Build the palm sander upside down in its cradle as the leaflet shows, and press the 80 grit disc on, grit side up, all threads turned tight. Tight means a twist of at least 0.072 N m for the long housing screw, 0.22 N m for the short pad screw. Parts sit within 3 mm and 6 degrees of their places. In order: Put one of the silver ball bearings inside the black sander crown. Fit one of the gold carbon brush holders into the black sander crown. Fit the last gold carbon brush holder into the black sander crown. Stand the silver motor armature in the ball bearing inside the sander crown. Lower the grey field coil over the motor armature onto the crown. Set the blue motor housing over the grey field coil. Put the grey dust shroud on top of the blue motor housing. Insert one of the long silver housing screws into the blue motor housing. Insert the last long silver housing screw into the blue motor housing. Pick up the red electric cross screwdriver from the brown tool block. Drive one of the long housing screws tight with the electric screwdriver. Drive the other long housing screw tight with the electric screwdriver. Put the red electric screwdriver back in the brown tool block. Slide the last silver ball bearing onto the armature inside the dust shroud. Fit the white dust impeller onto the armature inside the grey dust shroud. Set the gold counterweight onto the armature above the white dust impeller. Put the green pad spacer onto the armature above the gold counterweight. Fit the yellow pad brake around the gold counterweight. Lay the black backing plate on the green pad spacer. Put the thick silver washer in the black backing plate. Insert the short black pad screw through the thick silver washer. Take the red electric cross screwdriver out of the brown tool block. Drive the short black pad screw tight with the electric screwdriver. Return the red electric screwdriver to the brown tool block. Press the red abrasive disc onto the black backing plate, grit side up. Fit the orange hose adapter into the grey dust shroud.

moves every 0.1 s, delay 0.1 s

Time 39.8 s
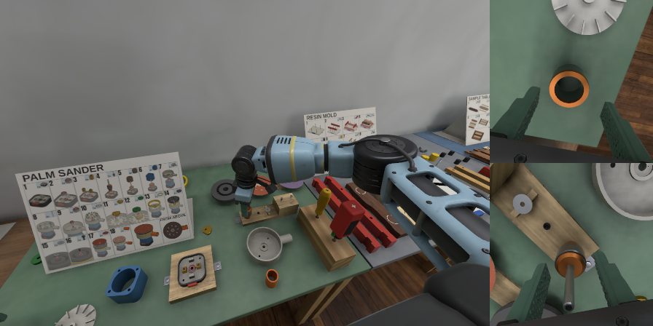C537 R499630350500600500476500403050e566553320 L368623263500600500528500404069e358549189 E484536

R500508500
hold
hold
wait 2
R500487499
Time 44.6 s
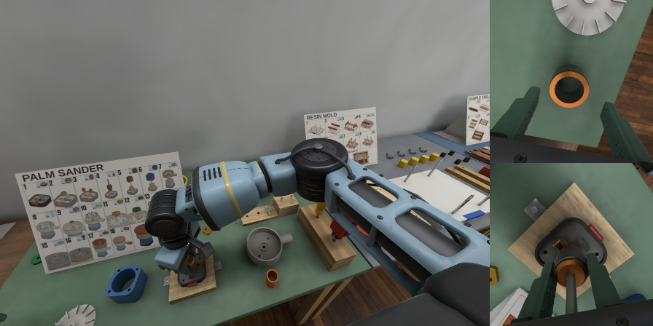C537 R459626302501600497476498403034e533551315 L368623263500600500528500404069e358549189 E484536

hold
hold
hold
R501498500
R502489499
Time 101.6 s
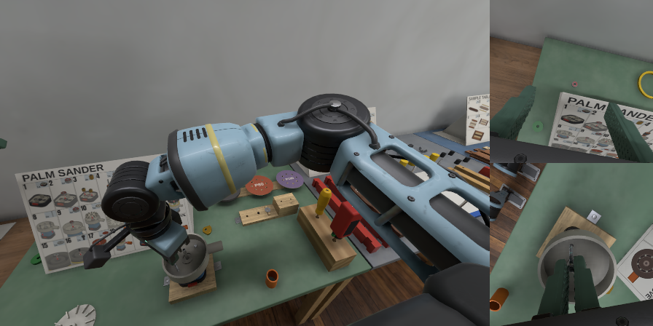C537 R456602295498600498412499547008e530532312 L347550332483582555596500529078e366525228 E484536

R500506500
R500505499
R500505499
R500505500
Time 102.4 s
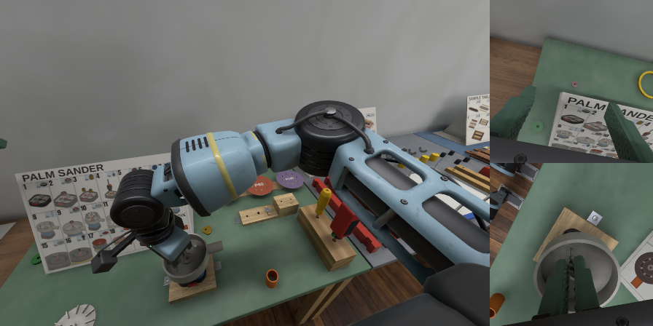C537 R456607295498600498412499547008e530534312 L347550332483582555596500529078e365525228 E484536

R500506500
R500505500
R500505500
R500505500
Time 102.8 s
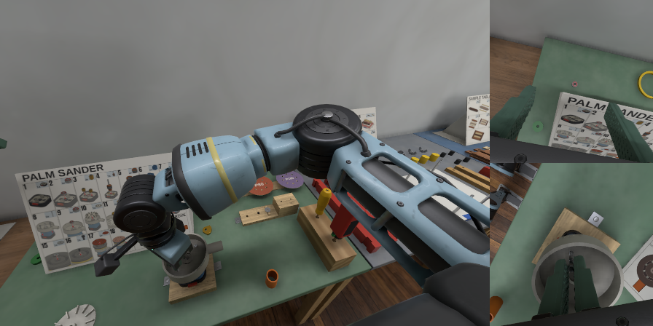C537 R456609295498600498412499547008e530536313 L347550332483582555596500529078e366525228 E484536

R500505500
R500505500
R500505500
R500505500
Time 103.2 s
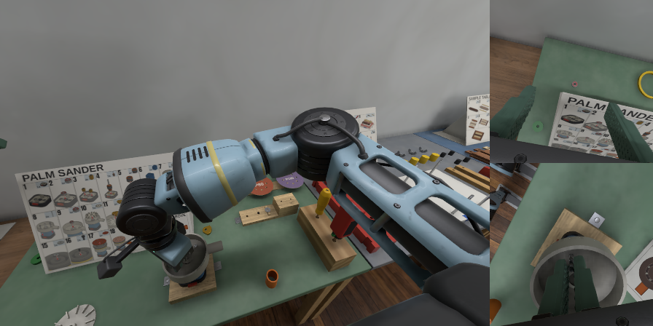C537 R456612295498600498412499547008e529537313 L347550332483582555596500529078e365525228 E484536

R500506500
R500506500
R500505500
R500505500
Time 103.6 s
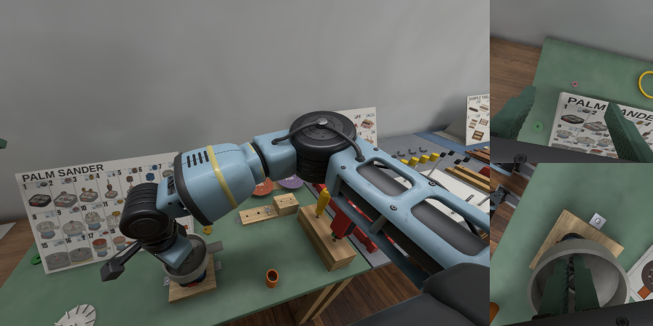C537 R456614295498600498412499547008e529539313 L347550332483582555596500529078e366525228 E484536

R500505500
R500505500
R500504500
hold
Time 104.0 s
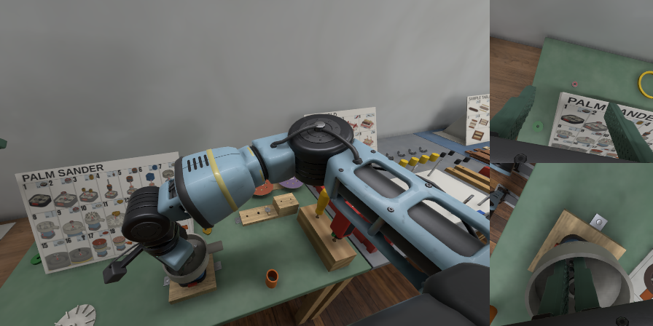C537 R456616295498600498412499547008e529540313 L347550332483582555596500529078e365525228 E484536

hold
hold
R500500500499500501510
R500500500499500500509
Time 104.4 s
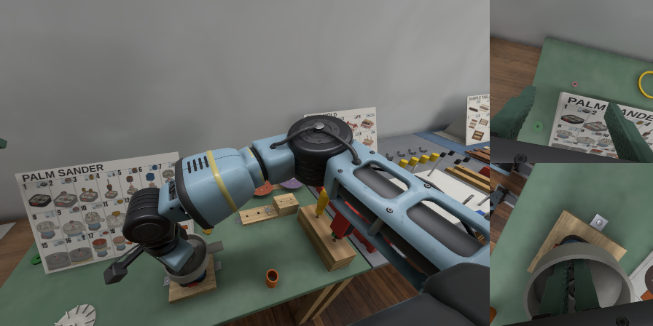C537 R456616295498600498412499547008e529540313 L347550332483582555596500529078e365525228 E484536

R500500500500500500500
hold
R500494500e499492499
R500483500
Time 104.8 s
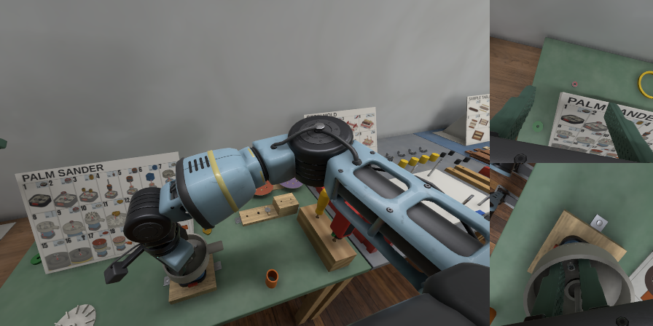C537 R456616294498600498412499547017e529539313 L347550332483582555596500529078e366526228 E484536

R503472501
R510466502500498500500
R522465505500495499507
R536468507500493499500
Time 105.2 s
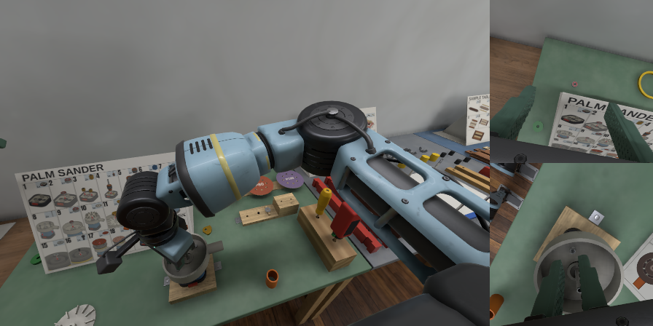C537 R459603295497600498411499545017e535531314 L347550331483582555596500529078e366525228 E484536

R547473509500491500511e549483508
R554478511500488500500e555487506
R558482512499487499508e559491503
R559486512499486499500e560495499
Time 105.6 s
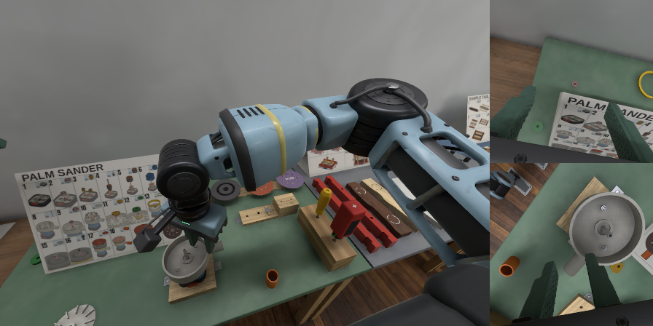C537 R480592300498600499405498531039e559525317 L347550332483582555596500528078e365525228 E484536

R559488512500486499508
R559487512500485499500
R559487512500485499509
R560488512500485499500
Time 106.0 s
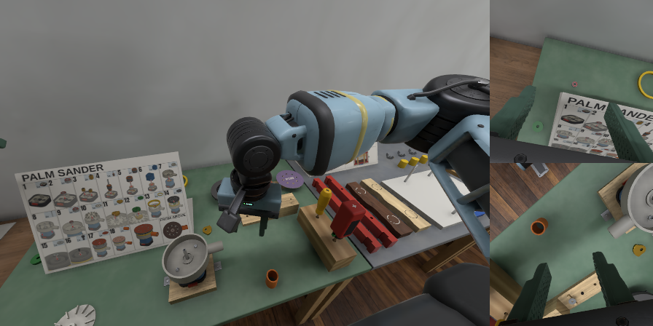C537 R506586306498600499400498509055e587526313 L347550331483582555596500528078e366525228 E484536

R559488512500485499500e558504475
R559488512500486499500
R559488513500487499500
R559489513500488499500
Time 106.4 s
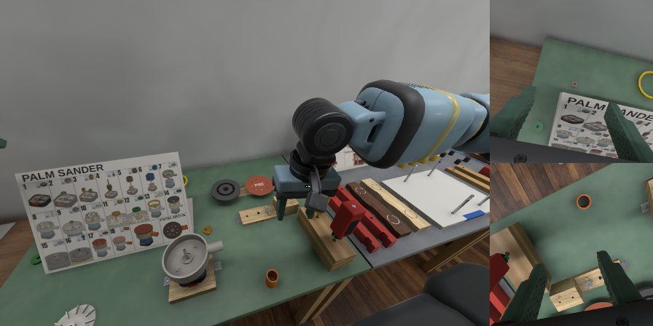C537 R532581312498600499401498488057e612530301 L347550332483582555596500528078e365526228 E484536

R559490513500489499500
R557493512500491499500
R548500510500494499500
R534508507
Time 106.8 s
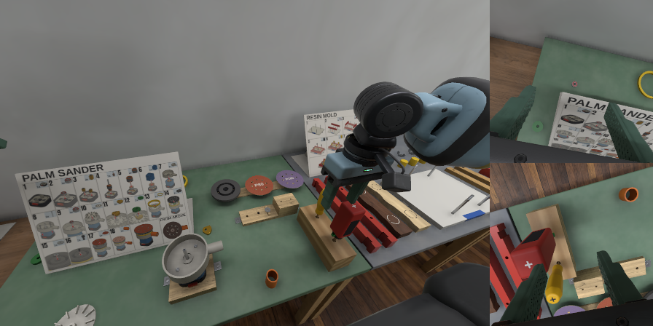C537 R557577317499600500404499473057e628537286 L346550332483582555596500528078e365525228 E484536

R519510505
R507506503
hold
R500500500
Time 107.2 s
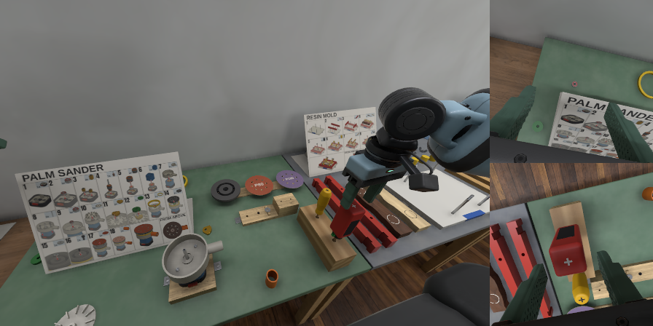C537 R564580319499600500404499472057e631539283 L347550332483582555596500529078e365525228 E484536

hold
R500505500
R500515501
R500527501
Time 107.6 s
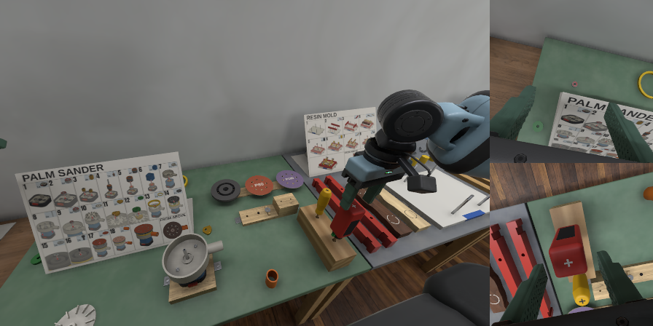C537 R564583319500600500404500472057e631540283 L347550332483582555596500529078e366525228 E484536

R500535501
R500537500e503506498
R500536500
R500529500
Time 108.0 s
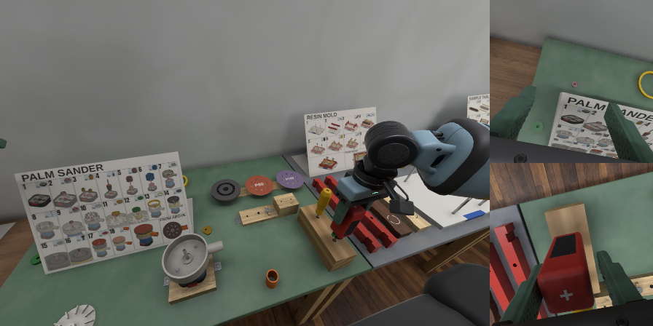C537 R564598319500600500404500472057e631543282 L347549331483582554596500529078e366525228 E484536

R500522500
R500514500500500500471
hold
hold
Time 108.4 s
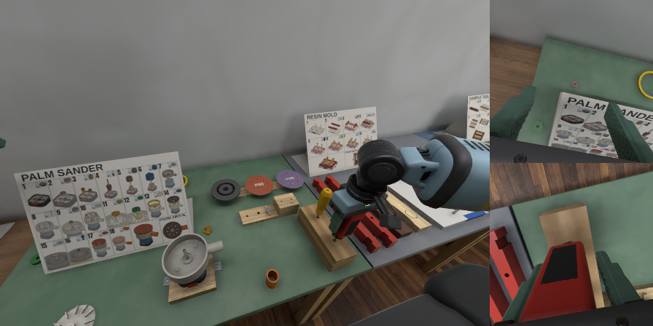C537 R564605319500600500404500472043e631544282 L347549331483582555596500529078e366525228 E484536

hold
R499500499
hold
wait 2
R499487500
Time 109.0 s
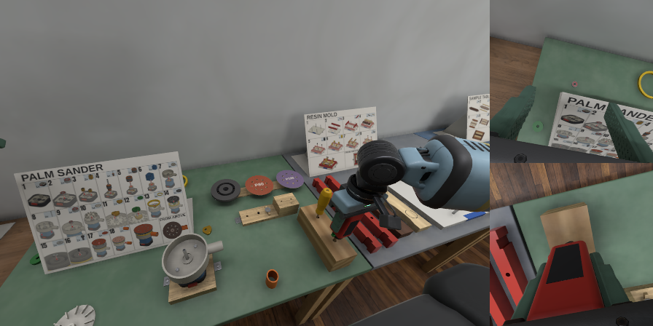C537 R564605319501600500404501472042e631544282 L347549331483582554596500529078e365525228 E484536

R499474500
R499464500
R499460499
R497459499
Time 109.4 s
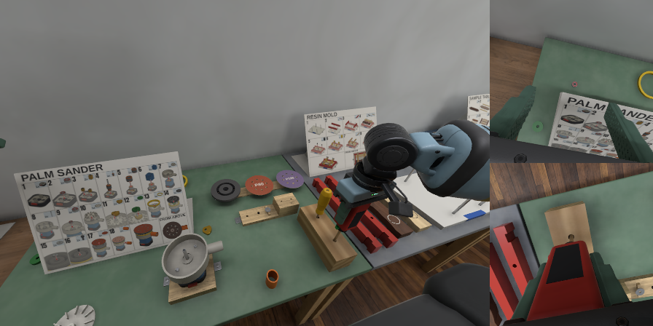C537 R564591319500600500404500472042e631542282 L347549331483582555596500529078e365525228 E484536

R492461499e494485508
R479466496e487482516
R465471493e479479523
R453479490e470478531
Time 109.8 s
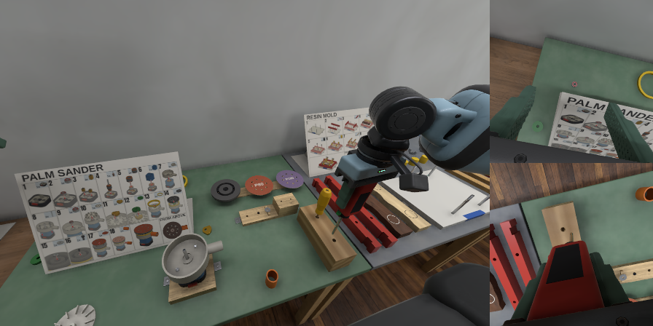C537 R555577317500600500404500472042e625534289 L347549331483582554596500529078e365525228 E484536

R446486489e463476533
R443492488
R443494488
R442496487
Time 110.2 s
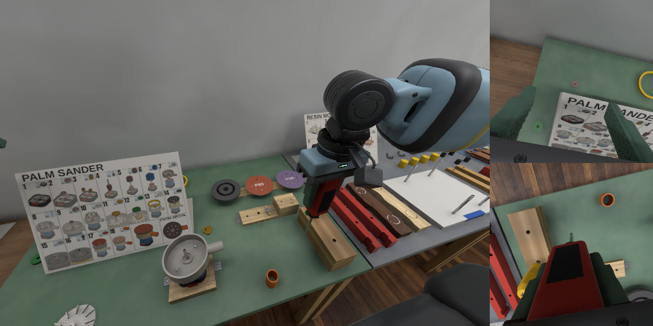C537 R531572311500600499404500472042e607525303 L347550331483582554596500529078e366525228 E484536

R441497488e445481524
R441497488
R442496488501500501500
R442496488
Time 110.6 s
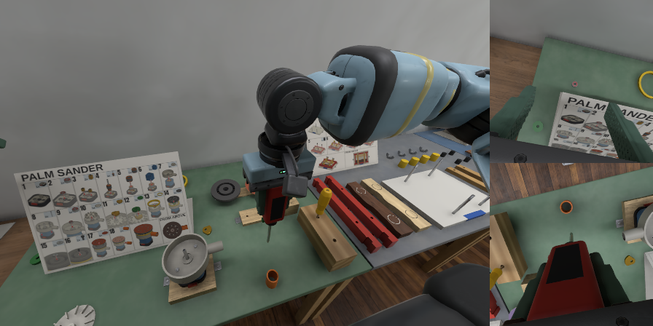C537 R505571305500600499404500472042e582518312 L347549331483582554596500529078e366525228 E484536

R442496488e439489506
R441496488e440491502
R442497489e442494498
R441498488e441497494
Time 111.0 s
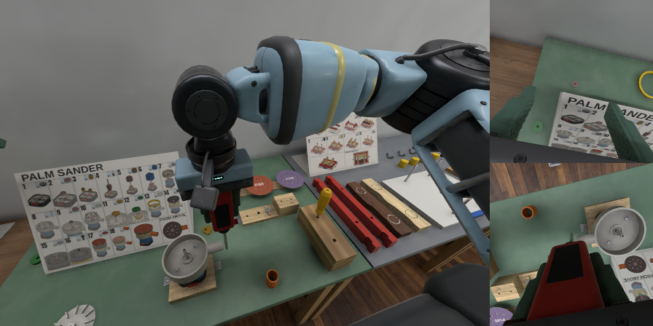C537 R479570300500600499404500472042e556514313 L347549332483582555596500529078e366525228 E484536

R443502489e442501491
R451506491501500500500e451504490
R461510493e462504490
R478518496
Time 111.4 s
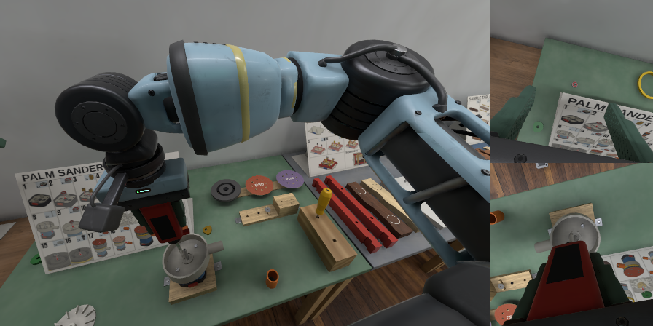C537 R458573294501600499404500472042e534516308 L347550332483582554596500529078e366525228 E484536

R491518500
R499513501
hold
hold
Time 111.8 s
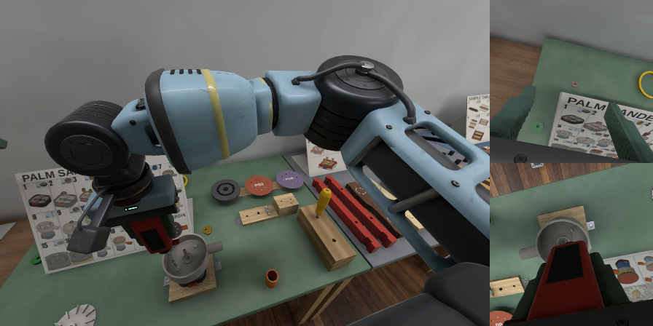C537 R455579294500600500404500472042e531519308 L346550332483582554596500529078e365526228 E484536

R500499500
R500500500
R500503500
R500506500
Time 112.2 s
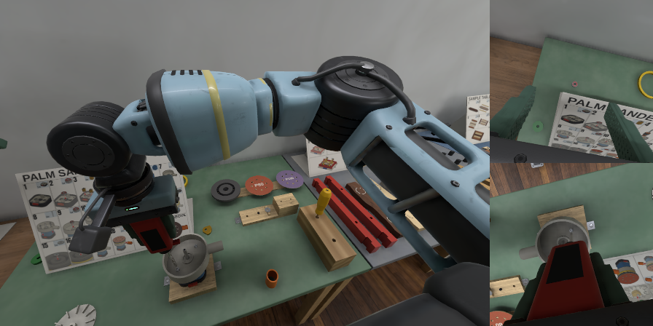C537 R455579294500600500404500472042e531519309 L346550332483582555596500529078e365526228 E484536

R500505499
hold
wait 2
R500500500
R500503500
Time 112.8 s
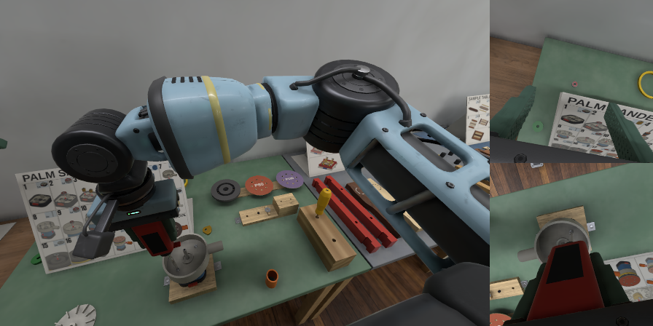C537 R455581294500600500404500472042e531520309 L346550332483582555596500529078e365526228 E484536

R500505500
R500506500
R500506500
R500508501
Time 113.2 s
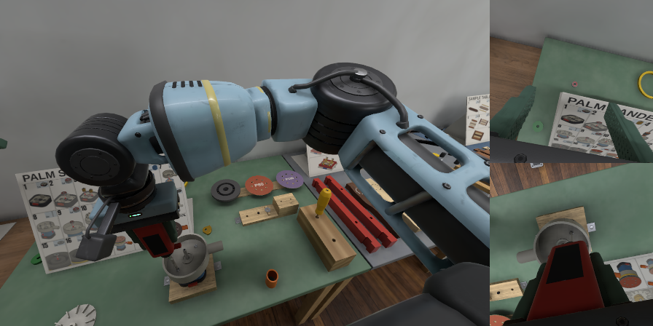C537 R455582294500600500404500472042e530521309 L346550332483582555596500529078e365526228 E484536

hold
R500507501
hold
hold
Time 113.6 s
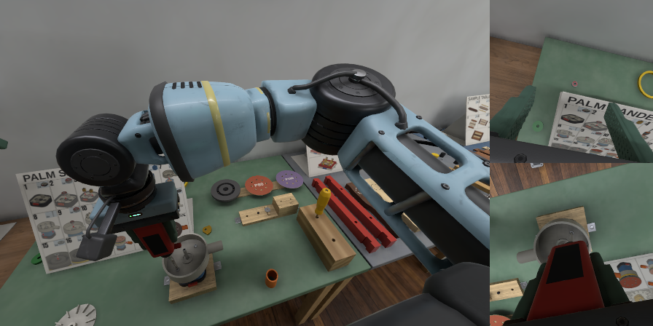C537 R455582294500600499404500472042e530521309 L346550332483582554596500529078e365526228 E484536

hold
hold
hold
hold
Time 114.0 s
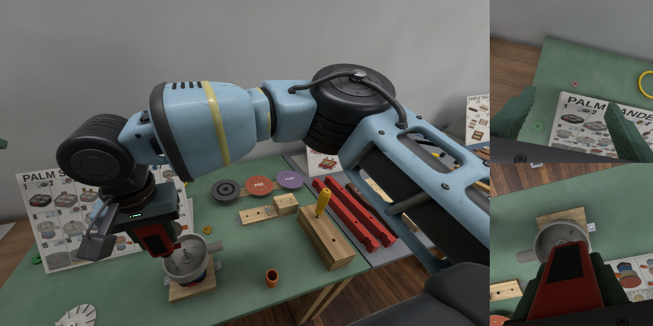C537 R455583294500600499404500472042e530521309 L346550332483582555596500529078e365526228 E484536

hold
R500507501
hold
hold
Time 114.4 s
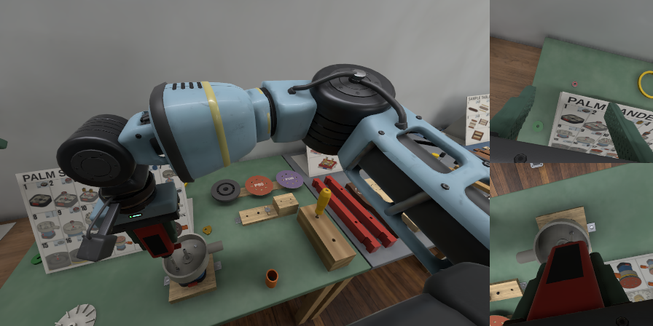C537 R455583294500600499404500472042e530521309 L346550332483582555596500529078e365526228 E484536

hold
R500507501
hold
hold
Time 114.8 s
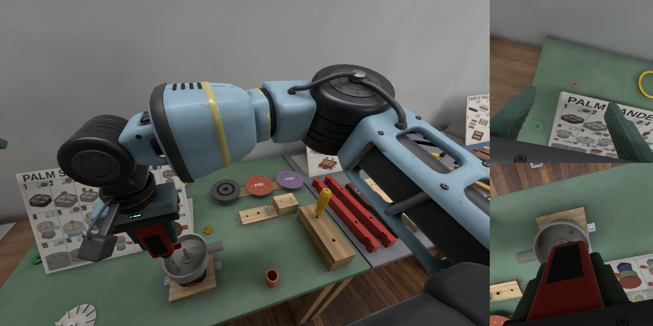C537 R455583294500600499404500472042e530521309 L346550332483582555596500529078e365526228 E484536

hold
R500507501
hold
hold
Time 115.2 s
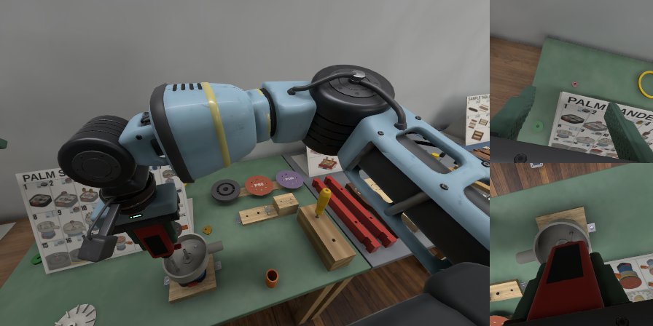C537 R455583294500600499404500472042e530521310 L346550332483582555596500529078e365526228 E484536

hold
R500507501
hold
hold
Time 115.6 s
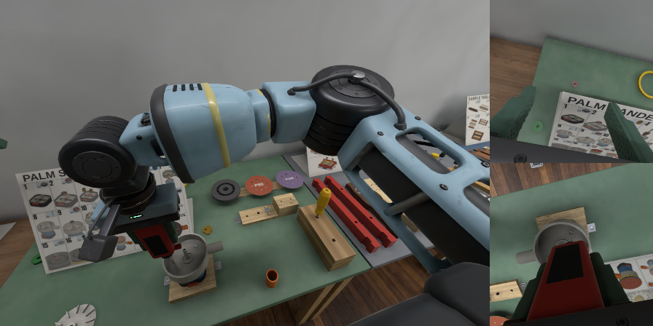C537 R455583294500600499404500472042e530521310 L346550332483582555596500529078e365526228 E484536

R501507500
hold
hold
R501507500
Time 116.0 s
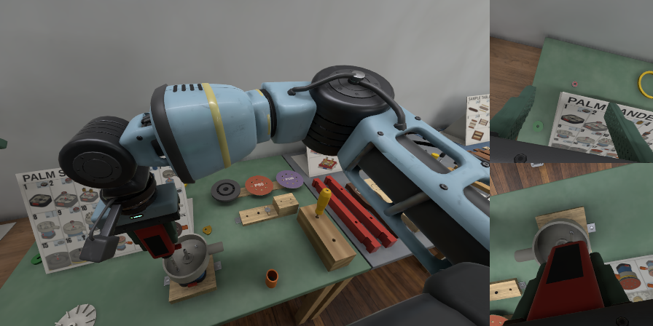C537 R455583294500600500405499470042e531521310 L346550332483582555596500529078e365526228 E484536

R501505500500502500500
R501502500500500500500
R501500500500499500500
R501497500500498499500
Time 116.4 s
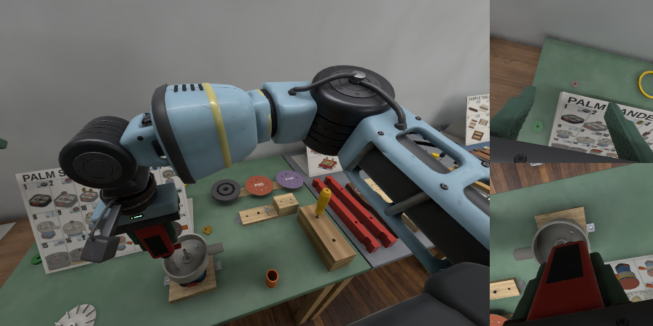C537 R455583294499600500405499469042e531521310 L346550332483582554596500529078e366526228 E484536

R501495500500498499500
R501494500
hold
hold
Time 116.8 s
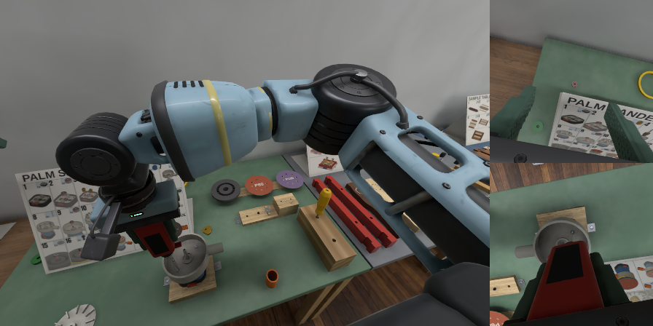C537 R456582294500600500406500467042e531521309 L347550332483582555596500529078e365525228 E484536

hold
R500487500
R500474500
R501462502
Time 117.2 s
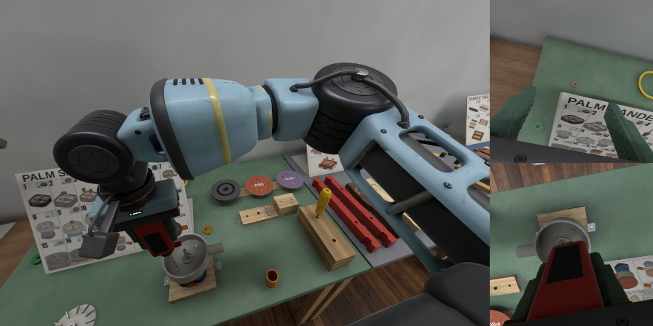C537 R456578294500600500406500467042e531518308 L347550332483582555596500529078e366525228 E484536

R503459506
R508466516
R513480525
R515494528e516499505
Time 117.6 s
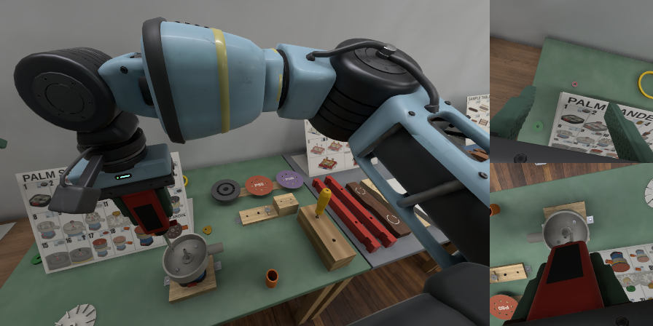C537 R458563299500600500406500467042e536514308 L346550332483582555596500529078e366526228 E484536

R513506524e515503506
R509523516e510511508
R504535508e505516509
R502537503e502520508
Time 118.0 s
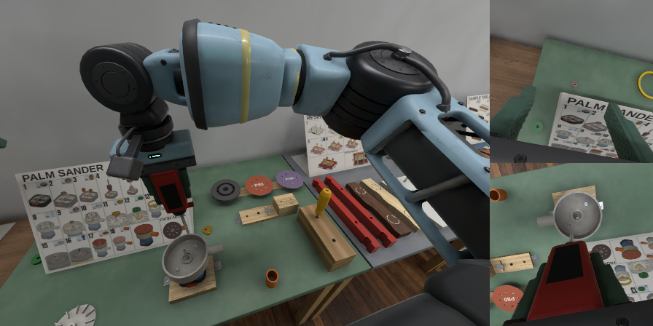C537 R463569308500600500406500467042e540518311 L347549331483582555596500529078e365526228 E484536

R500524501e501513505
R500513499e500503501
Re500503501
hold
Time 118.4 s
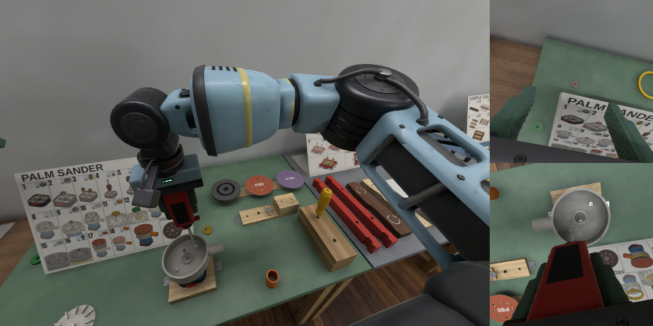C537 R463579308500600500406500467042e540521313 L347549331483582554596500529078e366525228 E484536

hold
R501503500
R502507500
R502506500
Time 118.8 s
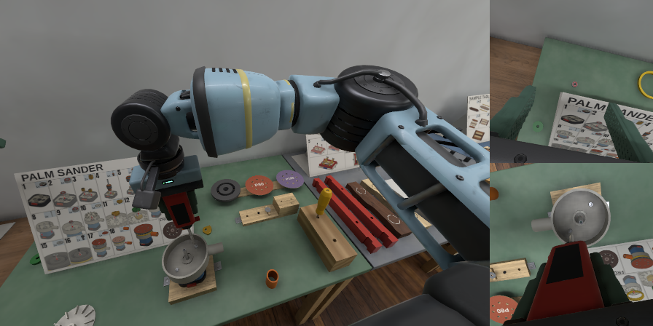C537 R463580308500600500406500467042e540522313 L347549331483582555596500529078e366525228 E484536

hold
hold
hold
R500502500
R500505500
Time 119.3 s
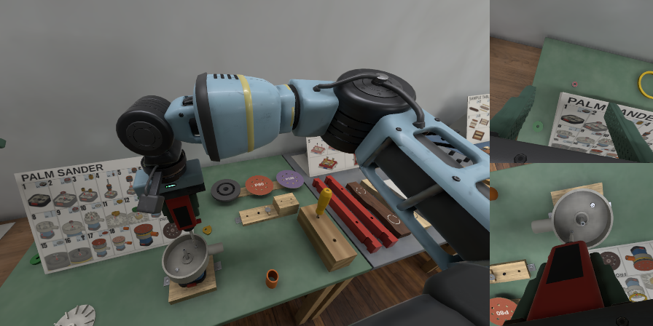C537 R464581308500600500406500467042e541523313 L347549331483582555596500529078e366525228 E484536

R500506500
R500507500
R500508500
hold
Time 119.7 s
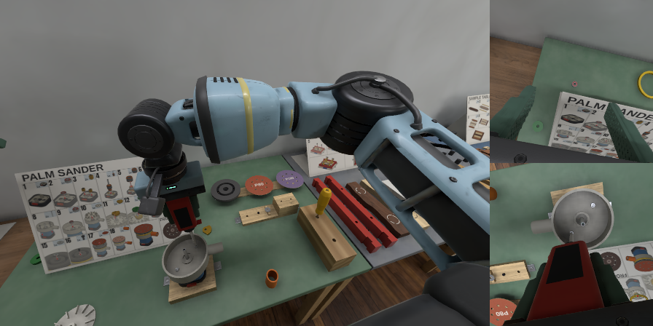C537 R463582308500600500406500467042e540524314 L347549331483582555596500529078e365525228 E484536

hold
hold
R500507500
hold
